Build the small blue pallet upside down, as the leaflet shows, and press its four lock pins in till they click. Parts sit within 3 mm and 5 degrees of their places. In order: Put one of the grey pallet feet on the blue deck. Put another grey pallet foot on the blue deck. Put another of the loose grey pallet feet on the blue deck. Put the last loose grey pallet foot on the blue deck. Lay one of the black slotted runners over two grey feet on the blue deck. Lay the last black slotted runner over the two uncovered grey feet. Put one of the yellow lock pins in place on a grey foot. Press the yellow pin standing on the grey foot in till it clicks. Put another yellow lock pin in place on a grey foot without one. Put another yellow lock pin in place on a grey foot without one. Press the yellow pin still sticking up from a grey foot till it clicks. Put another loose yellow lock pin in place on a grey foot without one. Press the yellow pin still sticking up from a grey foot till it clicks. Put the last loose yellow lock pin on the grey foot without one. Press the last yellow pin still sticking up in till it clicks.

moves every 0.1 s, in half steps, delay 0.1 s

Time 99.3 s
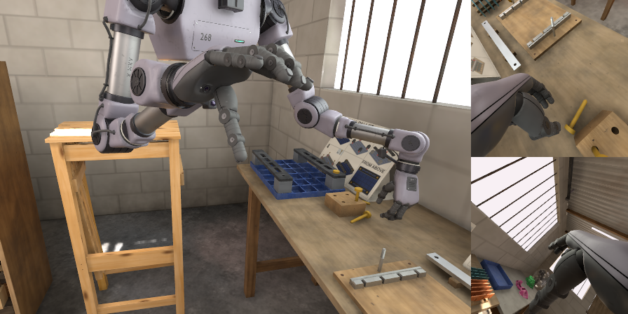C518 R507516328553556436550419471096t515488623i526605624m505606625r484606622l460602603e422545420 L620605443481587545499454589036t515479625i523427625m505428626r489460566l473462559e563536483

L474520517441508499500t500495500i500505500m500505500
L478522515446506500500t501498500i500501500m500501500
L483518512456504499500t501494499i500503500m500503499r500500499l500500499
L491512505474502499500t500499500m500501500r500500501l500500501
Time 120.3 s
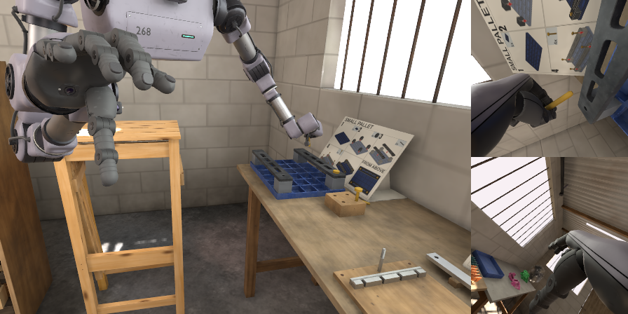C518 R474516307553556436550419471096t515488623i526605624m505606625r484606622l460602603e388545399 L591579578475547585404501471000t515457624i521445626m505449625r489459560l473462555e520501546

L533472402474482481500t500505500i500496500m500495500r500500503l500500502
L535476397474482481500t500509501i501493500m500492501r500500503l500500503
L533480402474482481500t500512500i501491500m500489500r500500504l500500503
L533486400472482481500t500510500m500491500
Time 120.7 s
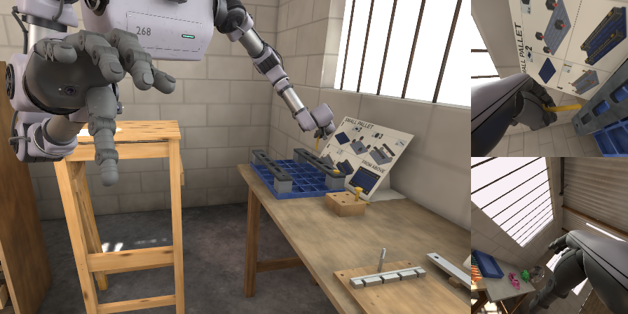C518 R474516307553556436550419471096t515488623i526605624m505606625r484606622l460602603e388545399 L598574557473565571409508459007t515463624i522440626m505442625r489460563l473462557e530494545

L533492400472482481500t500506500l500500502
L533500400474482481500i500499500
L531508400474482481500
L531516402474482481500
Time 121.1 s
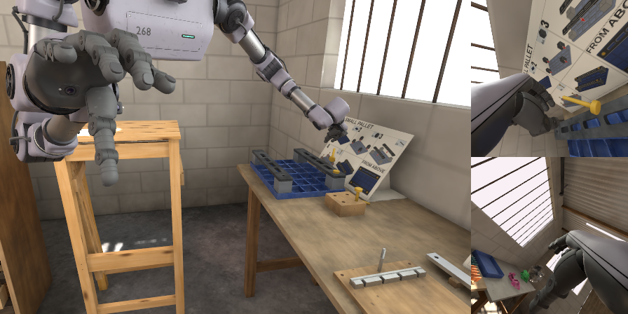C518 R474516307553556436550419471096t515488623i526605624m505606625r484606622l460602603e389545399 L605574536475581553417510446021t515471624i522435625m505435625r489459566l473462560e532501539

L531524404474484481500
L528532408474484481500
L528542410473484479500
L527550414473484479500
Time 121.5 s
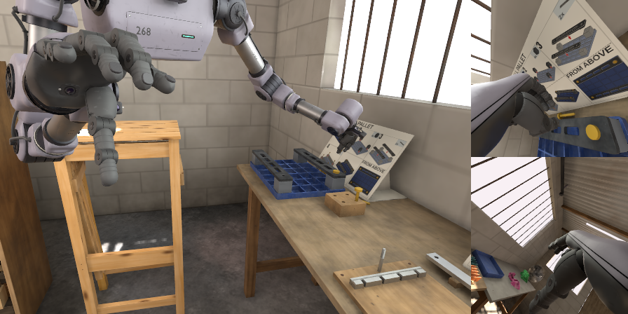C518 R474516307553556436550419471096t515488623i526605624m505606625r484606622l460602603e389545399 L611579516482592534426509434021t515471624i522435625m505435625r489459566l473462560e531518525

L525560419473482479500
L522568427474482481500
L520578431473484479500
L517582440475484479500
